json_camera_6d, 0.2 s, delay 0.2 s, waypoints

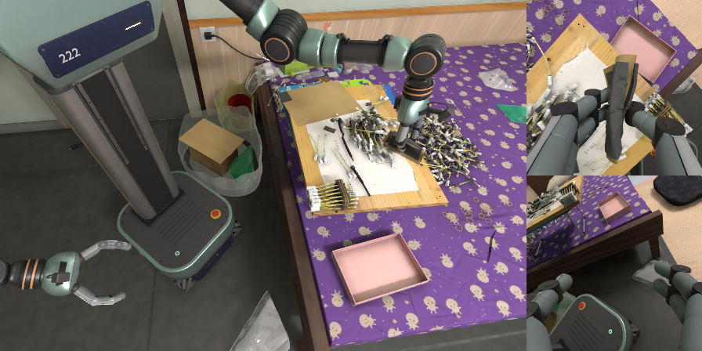R -341 230 656, 82 16 55, -1 96 -27, 94, tips 0 -58 146, 12 53 147, -12 53 147. L 374 -82 729, 17 70 69, -68 59 -44, 0, tips 0 10 147, 12 -6 148, -12 -8 148. Camera 1390, 1 -59 -81
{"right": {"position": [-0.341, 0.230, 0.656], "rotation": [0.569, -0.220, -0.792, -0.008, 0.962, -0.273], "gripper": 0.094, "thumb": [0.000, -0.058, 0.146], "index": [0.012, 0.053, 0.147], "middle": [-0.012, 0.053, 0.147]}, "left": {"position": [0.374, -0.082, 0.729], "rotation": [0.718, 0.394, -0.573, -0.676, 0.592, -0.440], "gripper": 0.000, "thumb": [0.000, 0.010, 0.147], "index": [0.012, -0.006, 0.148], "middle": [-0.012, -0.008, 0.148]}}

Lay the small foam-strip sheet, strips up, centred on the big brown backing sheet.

{"right": {"position": [-0.295, 0.217, 0.654], "rotation": [0.506, 0.074, -0.860, -0.137, 0.991, 0.004], "gripper": 0.065, "thumb": [0.000, -0.046, 0.146], "index": [0.012, 0.034, 0.147], "middle": [-0.012, 0.034, 0.147]}, "left": {"position": [0.348, -0.061, 0.719], "rotation": [0.510, 0.545, -0.665, -0.854, 0.416, -0.314], "gripper": 0.000, "thumb": [0.000, 0.001, 0.143], "index": [0.012, 0.002, 0.145], "middle": [-0.012, -0.001, 0.144]}}
